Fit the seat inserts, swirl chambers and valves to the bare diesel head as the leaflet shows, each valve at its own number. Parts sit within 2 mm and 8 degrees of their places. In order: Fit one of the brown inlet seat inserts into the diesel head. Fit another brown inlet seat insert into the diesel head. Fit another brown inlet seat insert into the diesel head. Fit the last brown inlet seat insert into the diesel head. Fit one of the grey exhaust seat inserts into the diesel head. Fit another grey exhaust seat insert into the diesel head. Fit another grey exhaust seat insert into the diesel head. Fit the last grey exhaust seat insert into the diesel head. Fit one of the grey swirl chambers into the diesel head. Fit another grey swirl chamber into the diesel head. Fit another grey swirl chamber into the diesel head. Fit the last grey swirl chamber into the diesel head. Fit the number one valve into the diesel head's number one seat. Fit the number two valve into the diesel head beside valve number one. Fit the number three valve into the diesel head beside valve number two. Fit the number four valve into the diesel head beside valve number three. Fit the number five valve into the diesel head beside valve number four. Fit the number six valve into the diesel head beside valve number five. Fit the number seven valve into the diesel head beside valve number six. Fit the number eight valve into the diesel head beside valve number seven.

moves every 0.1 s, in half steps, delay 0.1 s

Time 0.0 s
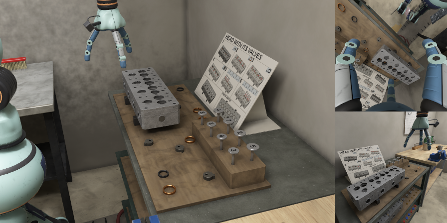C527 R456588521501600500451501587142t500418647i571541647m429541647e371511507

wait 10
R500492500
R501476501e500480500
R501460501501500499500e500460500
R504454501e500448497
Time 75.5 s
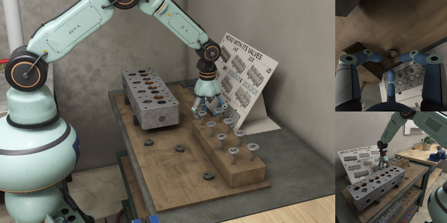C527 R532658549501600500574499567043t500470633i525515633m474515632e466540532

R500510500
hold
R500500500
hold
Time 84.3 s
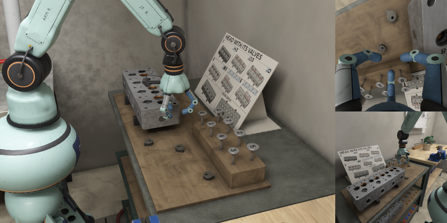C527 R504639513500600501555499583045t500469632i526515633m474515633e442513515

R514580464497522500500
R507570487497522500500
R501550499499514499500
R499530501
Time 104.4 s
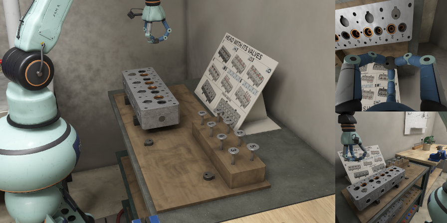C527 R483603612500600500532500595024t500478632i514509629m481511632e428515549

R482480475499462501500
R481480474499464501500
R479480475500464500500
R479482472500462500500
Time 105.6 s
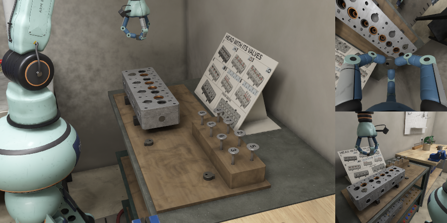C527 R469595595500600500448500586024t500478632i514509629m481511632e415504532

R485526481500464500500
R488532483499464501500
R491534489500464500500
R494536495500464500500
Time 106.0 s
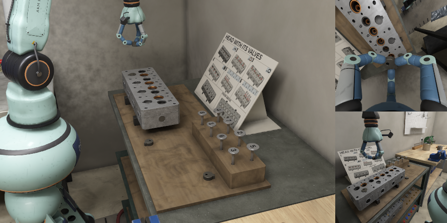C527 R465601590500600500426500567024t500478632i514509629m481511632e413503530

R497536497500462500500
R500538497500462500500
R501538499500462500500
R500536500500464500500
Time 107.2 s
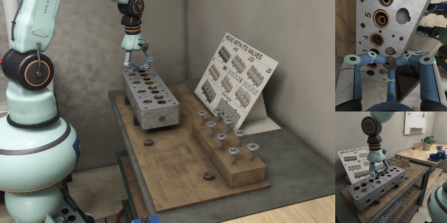C527 R464626589500600499401500487024t500478632i514509630m481511632e421507539

R500532500503480500500
R500528500501494499500i489492492
R500520500
R500512500
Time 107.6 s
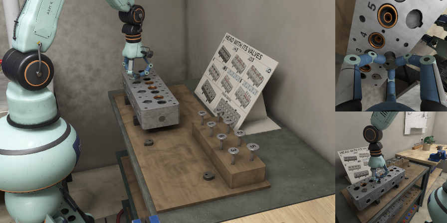C527 R464633589500600500404500471024t500478632i514509630m481511632e424510542

hold
R500502500
hold
hold
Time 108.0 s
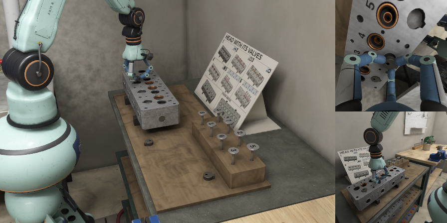C527 R464635589500600500404500471024t500478632i514509630m481512632e425510543

hold
R500502500
R500506500500502500500
R500510500
R500510500
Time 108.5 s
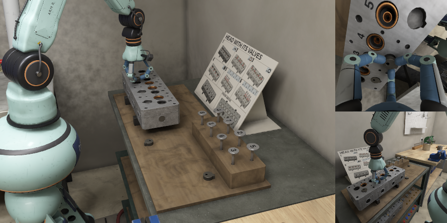C527 R464636589500600500404500472024t500478632i514509630m481512632e425511543

R500510500
R500508500t500516488i490493493m518483483
R500508500
R500506500
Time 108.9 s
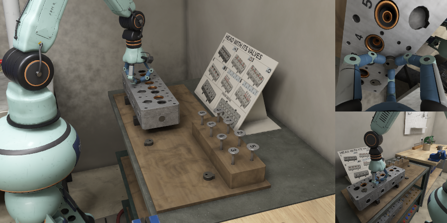C527 R464638589500600500404500472024t500478632i514509630m481511632e426511544

hold
hold
R500498500
R499496501
hold
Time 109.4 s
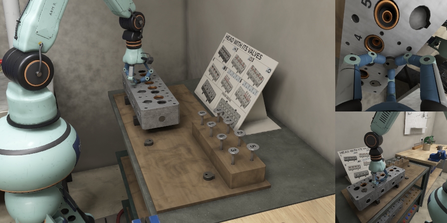C527 R464639589500600500404500472024t500478632i514509630m481511632e426512545

R499498501
hold
R499502501
Rt500517487m518482482
R499504501
hold
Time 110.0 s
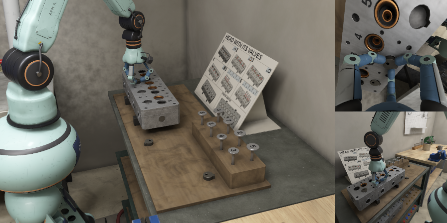C527 R464639589500600500404500472024t500478632i514509630m481511631e426512545

hold
R500500503
R500498503
hold
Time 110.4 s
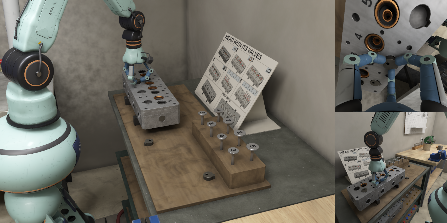C527 R464639590500600500404500472024t500478631i514509630m481511631e426512545

R501502501
R501504501
hold
hold
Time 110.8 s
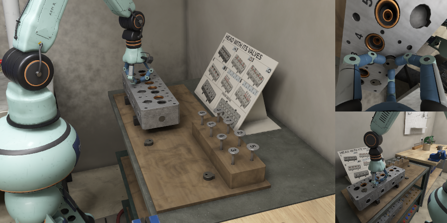C527 R464638590500600500404500472024t500478631i514509630m481511631e426512545

R501502501500502500500
R501500501
R503500500500502500500
R503502500
hold
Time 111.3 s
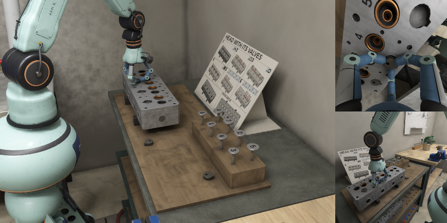C527 R464638590500600501404500473024t500478631i514509630m481511631e426512545

R500504500
hold
hold
hold
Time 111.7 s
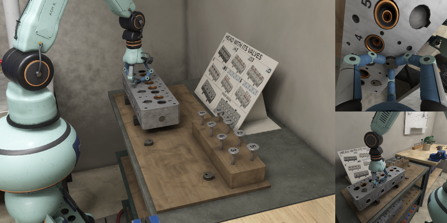C527 R464639589500600501404500473024t500478631i514509630m481511631e426512545

hold
R501498501
R500496500
R500496500
R499496499t500516489i491493493
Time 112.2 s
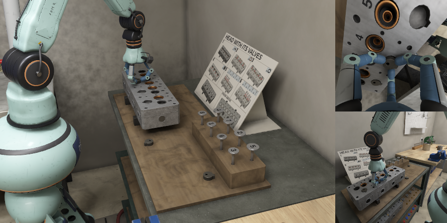C527 R465638590500600501404500473024t500478631i514509630m481511631e426511544

hold
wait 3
Rt500517488
R499500499
hold
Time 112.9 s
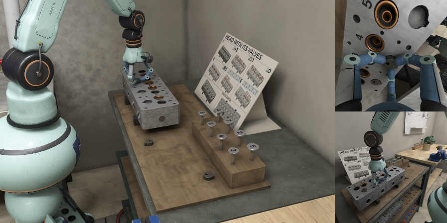C527 R464638589500600500404500473024t500478632i514509630m481511631e426511544

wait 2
R499502499
hold
R500502500
R500504500
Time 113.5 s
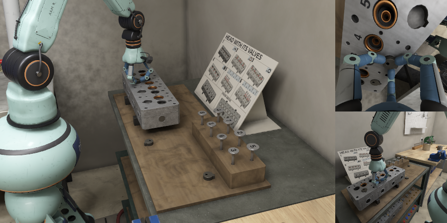C527 R464638589500600501404500473024t500478632i514509630m481511631e426511544

R500504500
R500504500
hold
Rt500516489i492493494
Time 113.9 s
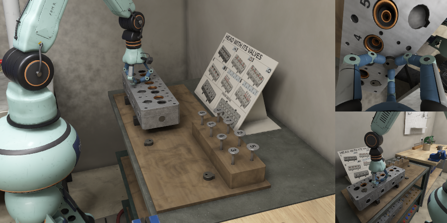C527 R464639589500600501404500473024t500478632i514509630m481511631e426512545

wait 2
Rt500517488m518482482
R500500500
hold
R500502500
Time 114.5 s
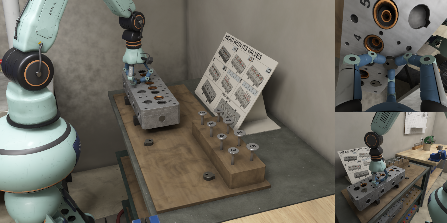C527 R464639589500600501404500473024t500478632i514509630m481511631e426512545

Rt500518487i491493493m519482482
hold
hold
Rt500509494i495496497m511491492
R500498500t500499500i499500500m501500500
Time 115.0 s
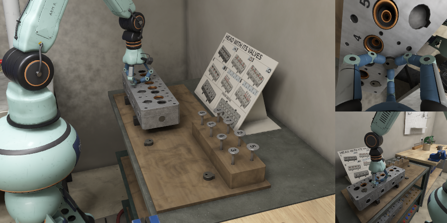C527 R464639589500600500404500473024t500478632i514509630m480510631e426512545

Rt500498500i502501500m498501500
Rt500496500i503502500m497502500
hold
Ri504502501m499501500
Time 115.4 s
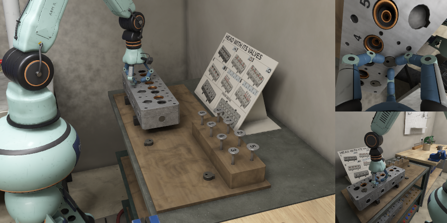C527 R464639589500600500404500473029t500475632i516510630m479511632e426512545

R500498500t500500501i504502502m500501501
R500492500i504502502
R500484500
R500480500i502501501
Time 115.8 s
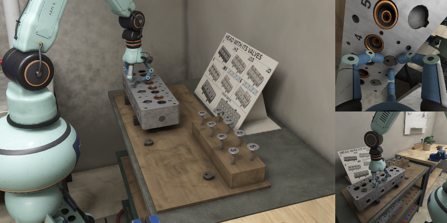C527 R464638589500600500404500473034t500474633i520512632m478512632e426511544

R500478500
R500486500
hold
R500500500
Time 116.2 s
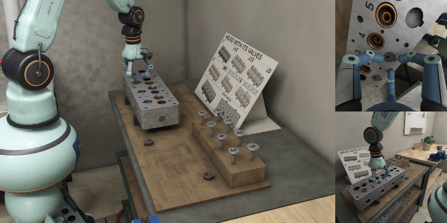C527 R464634589500600501404500473035t500474633i522513632m478513632e424510542

Rt500511500i491495500m509495500
Rt500505498i494497497m506497497
Rt500504500i497498500m503498500
Rt500502500i496498500m504498500
Rt500502501i498498502m503498502
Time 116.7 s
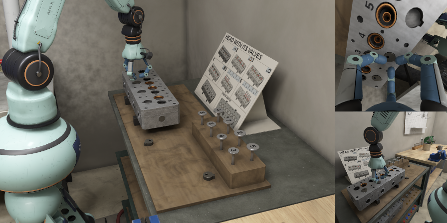C527 R464634589500600501404500473022t500480632i516509631m484509631e424510542

Rt500503500i497498501
Rt500502499i498498499m503498499
Rt500509494i488493491m512493491
Rt500502500i499500500m501500500
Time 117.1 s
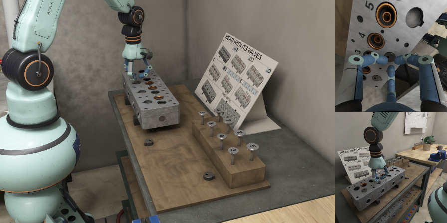C527 R464634589500600500404500473016t500483632i514508632m487508633e424510542

Rt500503499i495497497m506497497
Rt500497503i505503504m495503504
hold
hold
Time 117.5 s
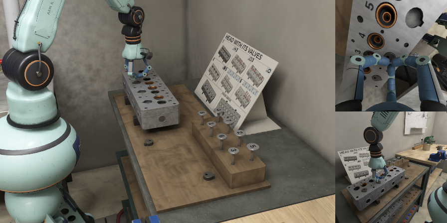C527 R464634589500600500404500473005t500487631i509505630m492505630e424510542

hold
hold
hold
R500502503
R502506504
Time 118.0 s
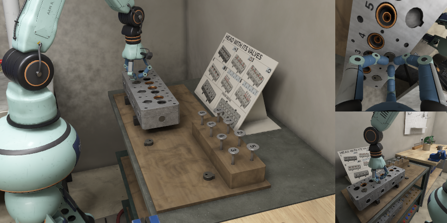C527 R464634589500600500404500473013t500485632i513507632m488507632e424510542

R503510506
R502510504
R500508503
R499508501
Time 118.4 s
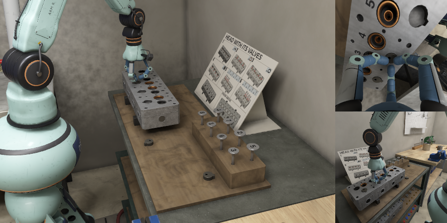C527 R465636590500600500404500473013t500485632i513507632m488507632e425511544

R500508500
R500508500
R500506500
R500504500
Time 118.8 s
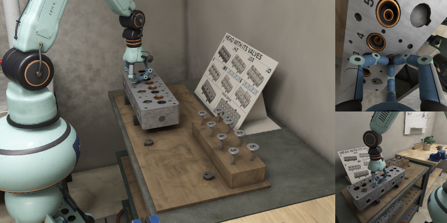C527 R464638590500600500404500473013t500485632i513507632m488507632e426511545

hold
hold
R500496500
R500490500t500494500i505503500m494503500
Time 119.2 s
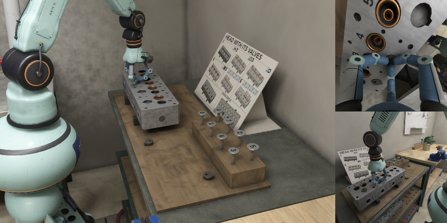C527 R464638590500600500404500473013t500485632i513507632m488507632e426512545

R500490500t500489500i509506500m490506500
R500494500
R500496500
hold
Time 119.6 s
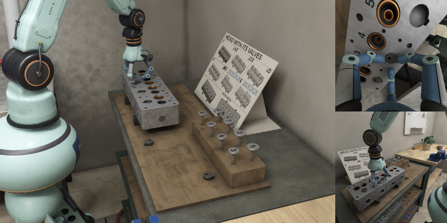C527 R465636590500600501404500473032t500475632i520512632m479512632e425511544

hold
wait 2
R501488499500508500500t500495500i505503500m495503500
R504474493500516500500t500491506i516508513m485509513
R513466471500518500500t500486512i515508513m486508513
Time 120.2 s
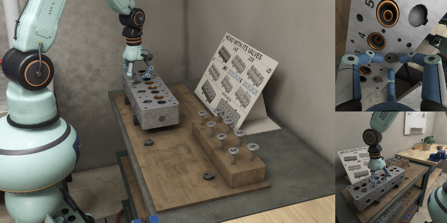C527 R465635590500600500403500476037t500473632i522513632m477513632e425510543

R527466448499520501500t500488512
R538474427499520501500t500492507m497502503
R546482412500518500500
R549490406499518499500
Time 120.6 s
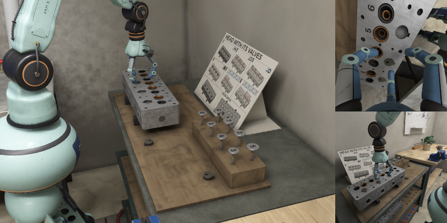C527 R470628580500600500400500490068t500459645i537521645m463521645e423507536

R549496406499518499500
R549502406499518499500
R549504406497518500500
R549506406497520500500
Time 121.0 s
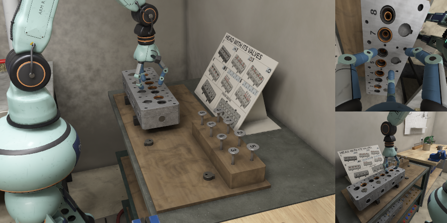C527 R480627558500600501400500504070t500457645i537522645m463522646e424506527

R550508405499520499500
R550510405499518499500
R548512408499518499500
R549514406499520499500
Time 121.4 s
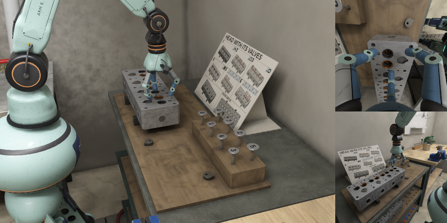C527 R490628537500600501402500519070t500457645i537521645m463522646e428507522

R550514405497520500500
R549516406497518500500
R549518406499518499500
R549520406499518499500
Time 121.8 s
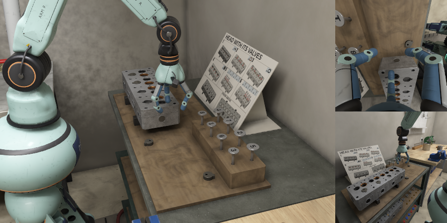C527 R501631516499600501406499533070t500457645i537521645m463522646e436510515

R549522406499518499500
R549524409499520499500
R549526409499520499500
R549530409499518499500
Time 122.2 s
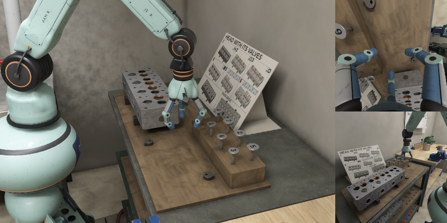C527 R511636495500600501411499546070t500457645i537521645m463522646e446516506

R549534409497518500500
R548540411497518500500
R544544418499518499500
R533548435499520499500
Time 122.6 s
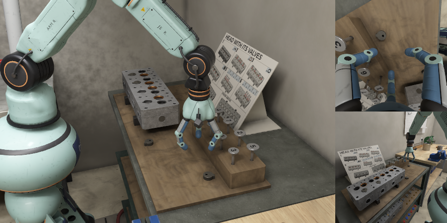C527 R521643475499600500419499558070t500457645i537521645m463522646e456527496

R524548454499518499500
R513538477499510499500
R505528494
R500518500
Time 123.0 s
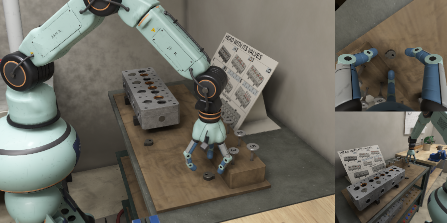C527 R526653464499600501426499568070t500457645i537521645m463522646e463536489

R499510501
hold
hold
hold
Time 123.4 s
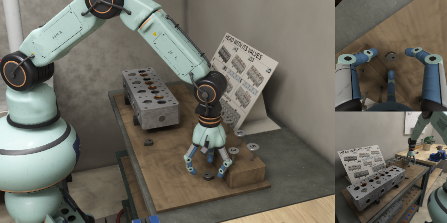C527 R526656464500600500426500568070t500457645i537521645m463522646e464538489

R500512497
R497522494
R496526496
R497526497
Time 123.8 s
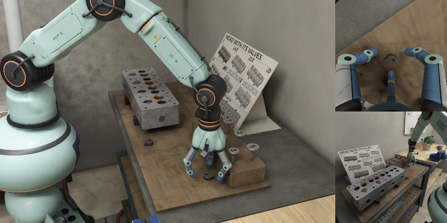C527 R526659464500600500426500568070t500457645i537521645m463522646e464539489

R499522499
R500512497
R498506493
R497502486
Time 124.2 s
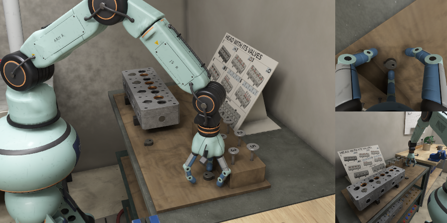C527 R525662463500600500426500568070t500457645i537521645m463522646e466541488

R496500480
R495500479
R495500479
R495500476
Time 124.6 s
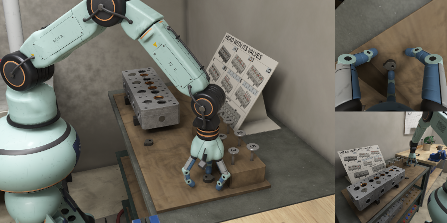C527 R524663459500600500426500568070t500457645i537521645m463522646e465542486

R496500475m500499500
R495500476
R495500476
R496500477
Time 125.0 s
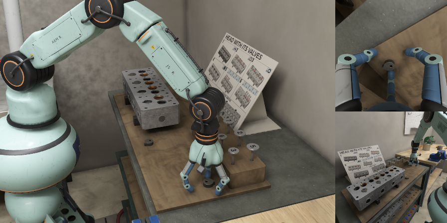C527 R523663454500600500426500568070t500457645i537521645m462522646e465542483

R496500480
R498500485
R498500490
hold
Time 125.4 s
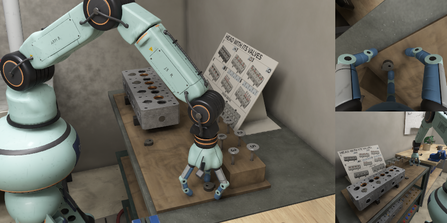C527 R522663450500600500426500568070t500457645i537521645m462521646e464543481

Rm501500499
hold
R500498500t500504496i494497493m501500500
R500486500t500509492i489494487
R501472501500502500500t500511489i492495491m501499500
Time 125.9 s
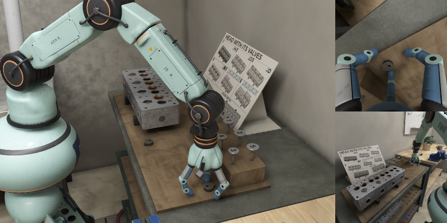C527 R522662449500600500426500568065t500460643i534519642m463522645e464543481

R500458506500506500500t500511495i494496500m512493494
R500454511500508500500t500497501i499499498m504498495
R504478523500510500500t500497500m508495488
R505512532500510500500m499500495
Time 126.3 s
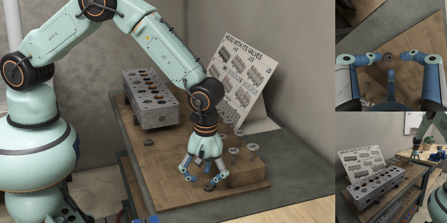C527 R523654451500600500430500571049t500467638i526515636m470517641e462538482

R505526524500508500500t500501496m501499494
R503524508t500502496m501499497
R500516500t500503497
R499510499t500507499i490494495m510495496
